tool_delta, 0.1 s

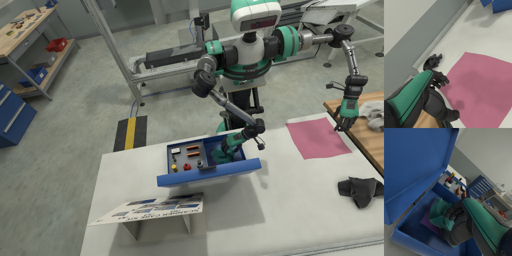R 88 869 490, -18 98 -3, -98 -18 -11, 30, tips 15 24 124, 21 69 125, 4 69 125, -13 69 122, -28 72 109. L 656 828 597, 0 100 -1, 29 1 96, 72, tips 15 -3 125, 21 -90 126, 4 -90 125, -12 -91 122, -27 -89 109. Base. Camera 1781, -11 78 61, 99 14 0

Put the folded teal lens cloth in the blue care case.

R500501499501501500501t499499501i500499500m500500500r500500500l500500500 L500500500500500500501t500500500i500500500m500500500r500500500l499496499 B500500500
